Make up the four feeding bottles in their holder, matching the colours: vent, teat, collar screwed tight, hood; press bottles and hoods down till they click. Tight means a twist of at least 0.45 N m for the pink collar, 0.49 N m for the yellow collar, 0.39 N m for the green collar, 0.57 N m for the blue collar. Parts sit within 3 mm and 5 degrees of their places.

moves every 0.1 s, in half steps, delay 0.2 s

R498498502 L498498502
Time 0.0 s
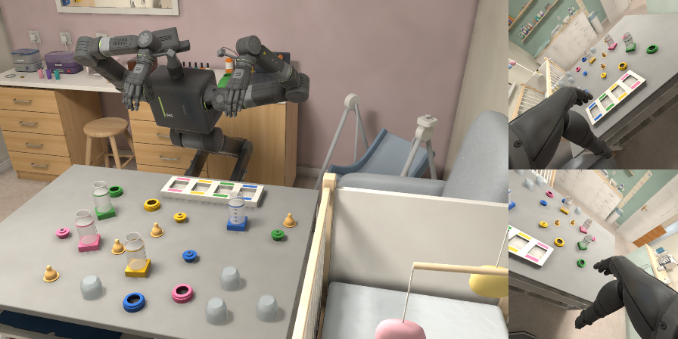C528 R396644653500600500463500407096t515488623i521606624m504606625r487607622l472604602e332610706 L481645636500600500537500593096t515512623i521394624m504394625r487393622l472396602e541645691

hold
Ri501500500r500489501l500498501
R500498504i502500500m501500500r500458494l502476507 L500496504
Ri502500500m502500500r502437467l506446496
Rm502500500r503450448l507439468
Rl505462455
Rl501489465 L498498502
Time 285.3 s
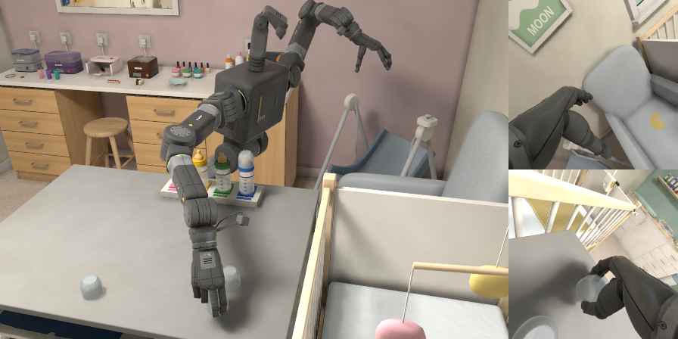C528 R475701458500600500520500402046t515515624i524576625m507576625r490540562l479540556e441641554 L614626687516598494409517537096t515512623i521394624m504394625r487393622l472396602e563589777

R521458619r500501497l500501498
R521478617e442536546
R520490605e457534536
R515498577r499501499l500501498
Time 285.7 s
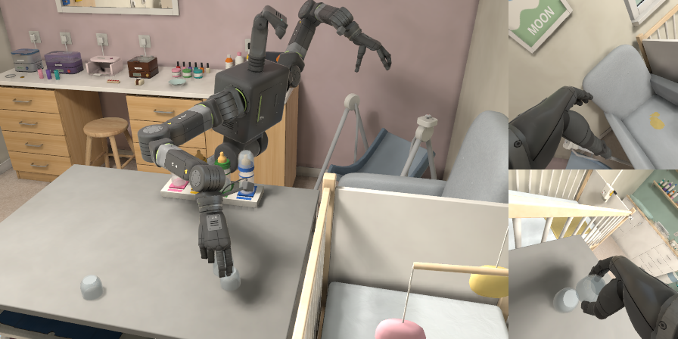C528 R479689479500600499520499402046t515515624i525576625m507576625r491540559l479540553e423645563 L613625687516598494409518537096t515512623i521394624m504394625r487393622l472396602e563589777

R510498546
R505500522
Rr500501499
hold
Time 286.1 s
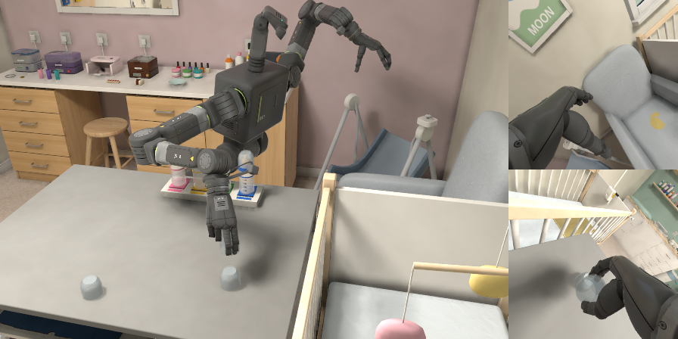C528 R482687495500600499520499402046t515515624i525576625m507576625r490541557l478542551e416650569 L613625687516598494409518537096t515512623i521394624m504394625r487393622l472396602e563589777

hold
hold
hold
hold
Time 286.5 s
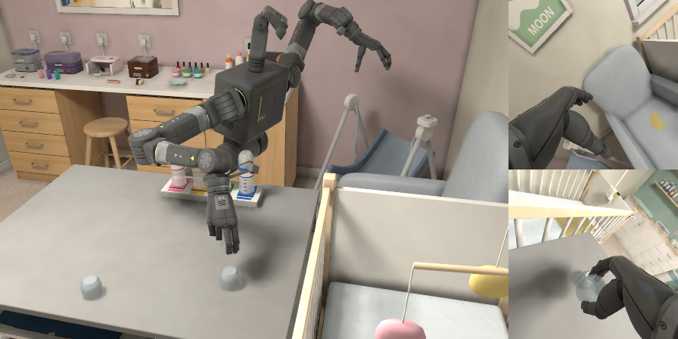C528 R482688496500600500520500402046t515515624i525576625m507576625r490542556l478542551e416650569 L613625687516598494409518537096t515512623i521394624m504394625r487393622l472396602e563589777

R504498500
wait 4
B499500498
B498499495
B497498492
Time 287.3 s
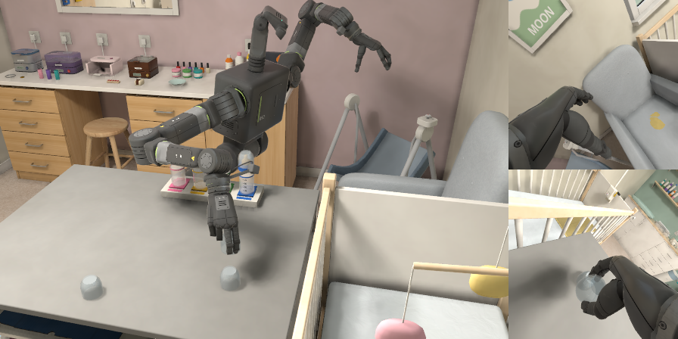C528 R482688496500600500520500402046t515515624i525576625m507576625r490542556l478542551e416650569 L613625687516598494409518537096t515512623i521394624m504394625r487393622l472396602e563589777

B497497489
B496497486
B495497484
B495497484
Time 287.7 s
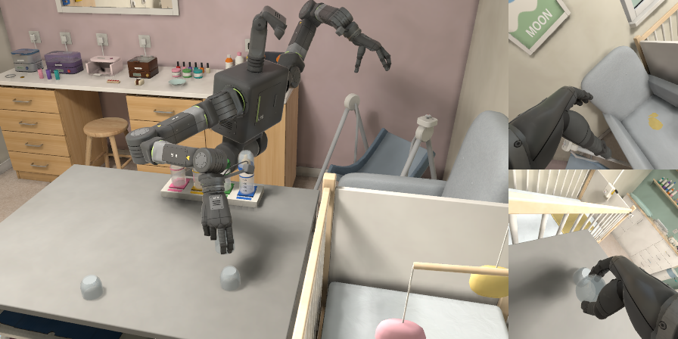C528 R477688496500600500518500402046t515515624i525576625m507576625r490542556l478542551e413650571 L612625685516598493410518539096t515512623i521394624m504394625r487393622l472396602e564589775

B495497484
B495497484
B495497484
B496497487
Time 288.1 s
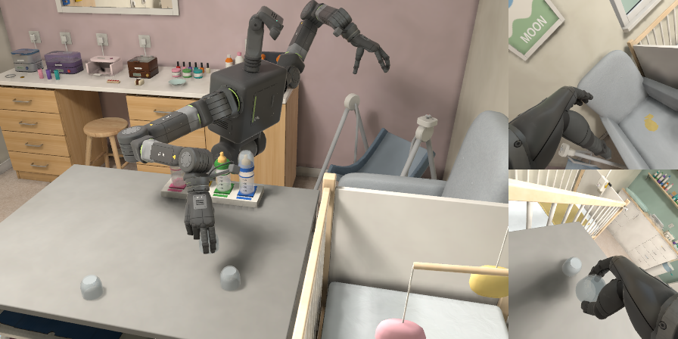C528 R466688497500600500514500401046t515515624i525576625m507576625r490542556l478542551e405650574 L610625679516598493412518543096t515512623i521394624m504394625r487393622l472396602e566589772

B496498489
B497499493
B499499496
hold
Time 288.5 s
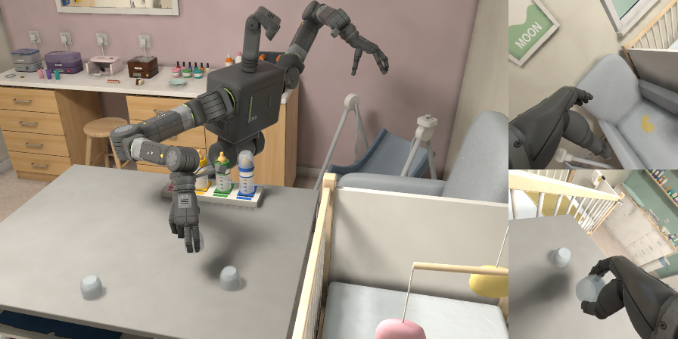C528 R456688498500600500510500400046t515515624i525576625m507576625r490542556l478542551e399650578 L607625675516598492413518547096t515512623i521394624m504394625r487393622l472396602e567589769

hold
hold
hold
B500500501
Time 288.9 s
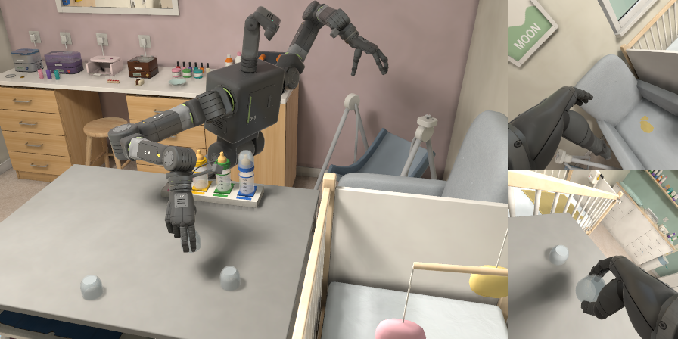C528 R455688498500600500509500400046t515515624i525576625m507576625r490542556l478542551e397650579 L607625674516598492414518547096t515512623i521394624m504394625r487393622l472396602e567589768

Rt503527494i497486497m499487497r500501500 B503502511
B506504519
hold
hold
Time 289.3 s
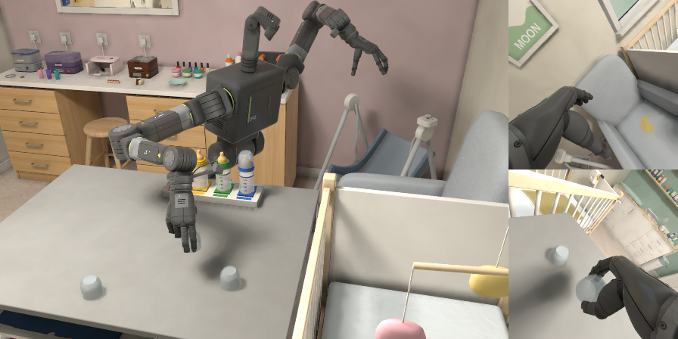C528 R456688498500600500510500400046t515515624i524576625m506576625r490542556l478542551e399650578 L607625675516598492413518547096t515512623i521394624m504394625r487393622l472396602e567589769

hold
hold
hold
hold
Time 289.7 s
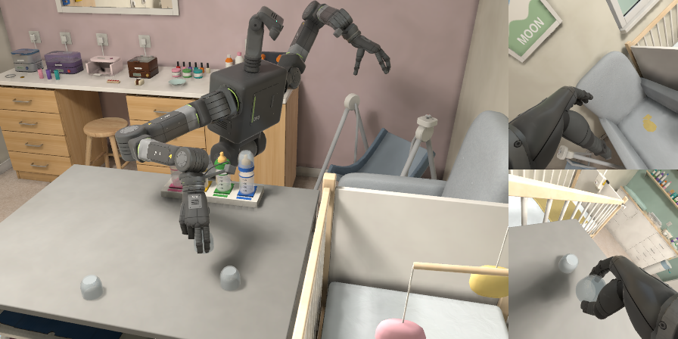C528 R463688497500600500512500401046t516515624i523577625m506576625r490543556l478542551e403650575 L610626678516598492412517544096t515512623i521394624m504394625r487393622l472396602e566589771

hold
hold
hold
Rt501527494m501487497
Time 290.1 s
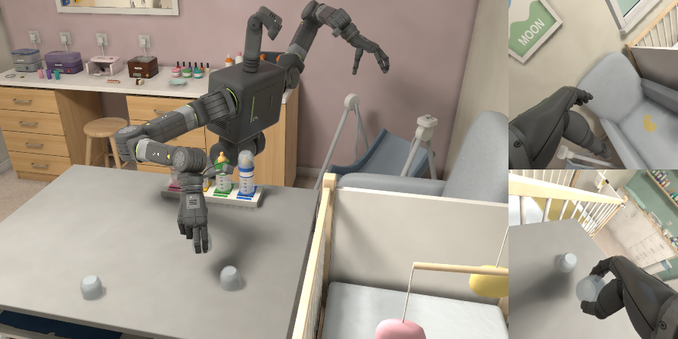C528 R463688497500600500512500401046t516515624i523577625m506576625r490543556l478542551e403650576 L609625678516598493412518544096t515512623i521394624m504394625r487393622l472396602e566589771

hold
hold
hold
hold
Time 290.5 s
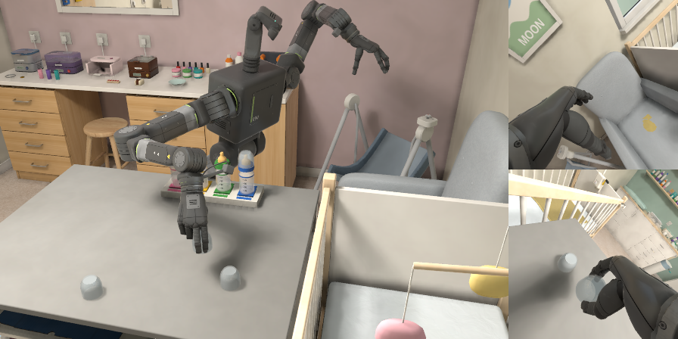C528 R463688497500600500512500401046t515515624i523577625m506576626r490543556l478542551e403650576 L609625678516598492412518544096t515512623i521394624m504394625r487393622l472396602e566589771

hold
B496498494
B485494479
B470490460
B459487447
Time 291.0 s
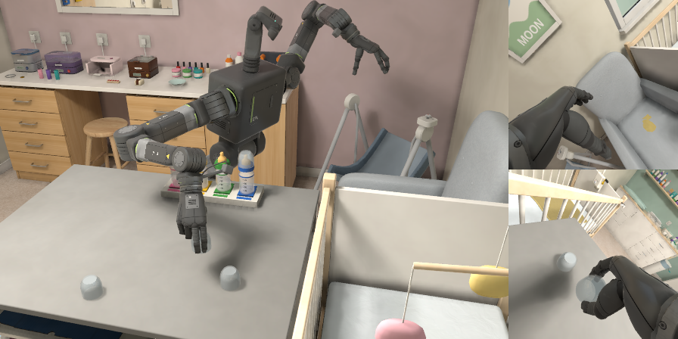C528 R461688497500600500511500401046t515515624i523577625m507576626r490543556l478542551e402650576 L609626676516598492413517545096t515512623i521394624m504394625r487393622l472396602e566589770

B455485442
B460486448
B471490462
B486495482
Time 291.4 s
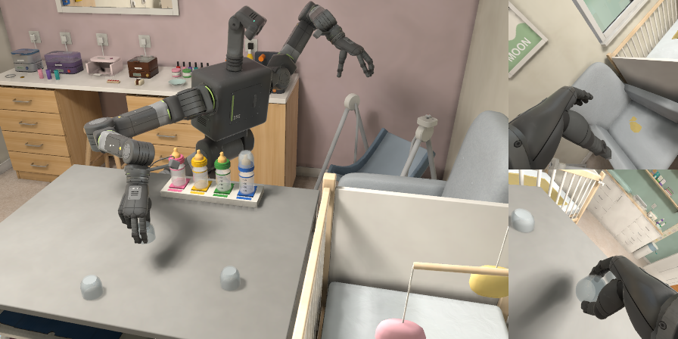C528 R415688510501600500496500400046t515515624i523577625m507576626r490543556l478542551e374650594 L588625666515598490420518558096t515512623i521394624m504394625r487393622l472396602e562589765

hold
hold
hold
hold
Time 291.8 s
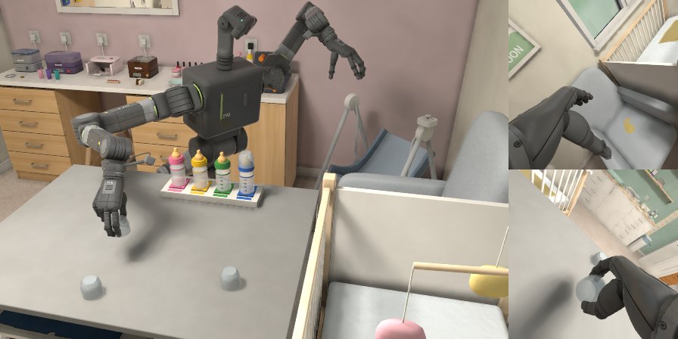C528 R403688516500600500492500400046t515515624i523576625m507576626r490543556l478542551e360650604 L584626662514598489423517562096t515512623i521394624m504394625r487393622l472396602e561589761

hold
hold
hold
hold
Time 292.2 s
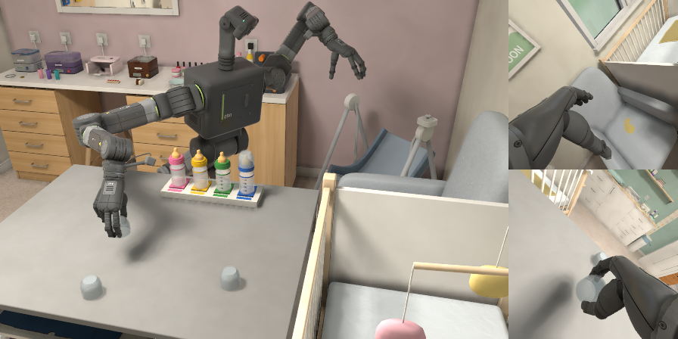C528 R403688515500600500492500400046t515515624i523576625m507576626r490543556l478542551e360650605 L583625662514598489423518561096t515512623i521394624m504394625r487393622l472396602e560589762

hold
hold
R504496506500496500500
R509492514500492500500
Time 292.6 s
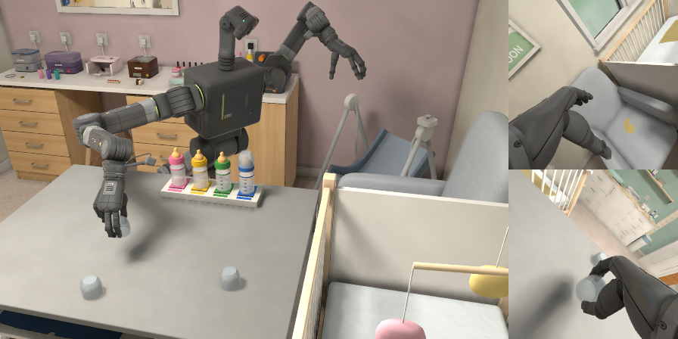C528 R403688515500600500492500400046t515515624i523577625m507576626r490543556l478542551e360650605 L583625662514598489423518562096t515512623i521394624m504394625r487393622l472396602e560589762

R521484533500478500500
R532476555500462500500
R545466580500444500500t501527494i499486497
R554460594500434500500e482530543
